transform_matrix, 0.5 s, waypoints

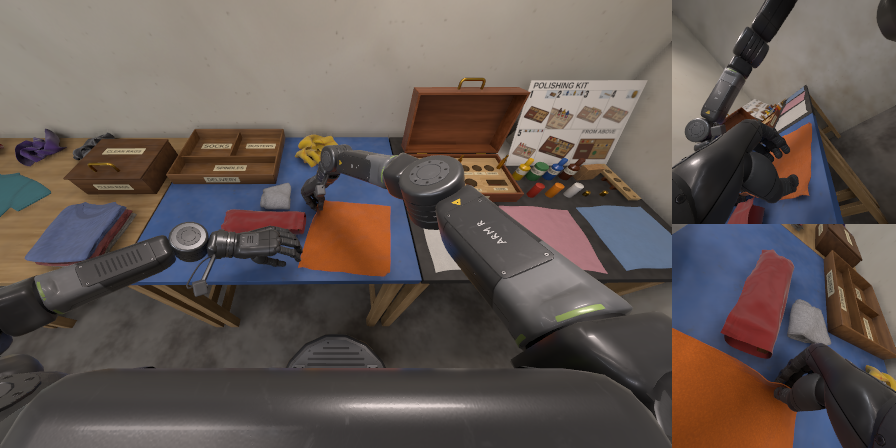R 564 62 23, -6 -20 -98, 30 93 -21, 0, tips 15 40 125, 21 56 126, 4 55 125, -13 53 122, -29 54 110. L 326 123 96, 8 -49 -87, -15 85 -50, 33, tips 15 -23 124, 21 -71 126, 4 -71 125, -13 -71 122, -28 -73 109. Base. Head 0 54. Camera 67 3 625, 58 0 -82, 0 -100 0
right matrix: -0.952 0.300 -0.060 0.564 0.306 0.931 -0.197 0.062 -0.003 -0.206 -0.979 0.023; gripper: 0.000; thumb: 0.015 0.040 0.125; index: 0.021 0.056 0.126; middle: 0.004 0.055 0.125; ring: -0.013 0.053 0.122; little: -0.029 0.054 0.110
left matrix: -0.985 -0.150 0.081 0.326 -0.171 0.854 -0.491 0.123 0.004 -0.497 -0.868 0.096; gripper: 0.033; thumb: 0.015 -0.023 0.124; index: 0.021 -0.071 0.126; middle: 0.004 -0.071 0.125; ring: -0.013 -0.071 0.122; little: -0.028 -0.073 0.109
base: 0.000 0.000 0.000
head: 0.000 0.951

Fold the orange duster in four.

right matrix: -0.939 0.339 -0.053 0.563 0.343 0.929 -0.135 0.067 0.004 -0.145 -0.989 0.053; gripper: 0.034; thumb: 0.015 0.023 0.124; index: 0.021 0.072 0.125; middle: 0.005 0.072 0.125; ring: -0.012 0.071 0.121; little: -0.027 0.073 0.109
left matrix: -0.985 -0.150 0.082 0.326 -0.171 0.854 -0.491 0.123 0.004 -0.497 -0.868 0.096; index: 0.022 -0.071 0.125; middle: 0.004 -0.072 0.125; ring: -0.012 -0.071 0.122; little: -0.028 -0.074 0.109
